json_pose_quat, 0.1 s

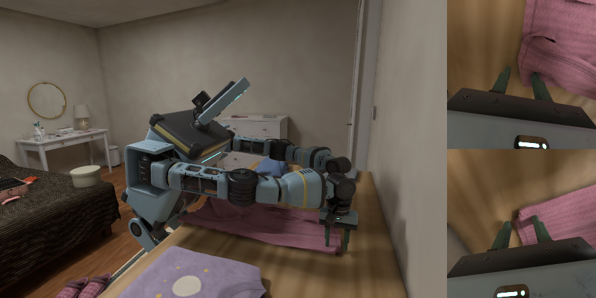R 685 -89 812, 1 -1 -100, -100 0 -1, 44. L 675 114 814, 1 1 -100, -100 -1 -1, 44. Base. Camera 679 -903 1333, -43 87 -24, 90 43 -4
{"right": {"position": [0.685, -0.089, 0.812], "rotation": [0.000, -0.708, 0.706, -0.006], "gripper": 0.044}, "left": {"position": [0.675, 0.114, 0.814], "rotation": [0.005, -0.709, 0.705, -0.001], "gripper": 0.044}, "base": [0.000, 0.000, 0.000]}

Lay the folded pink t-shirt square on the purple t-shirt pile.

{"right": {"position": [0.685, -0.089, 0.796], "rotation": [0.001, -0.708, 0.706, -0.006]}, "left": {"position": [0.675, 0.114, 0.798], "gripper": 0.045}}
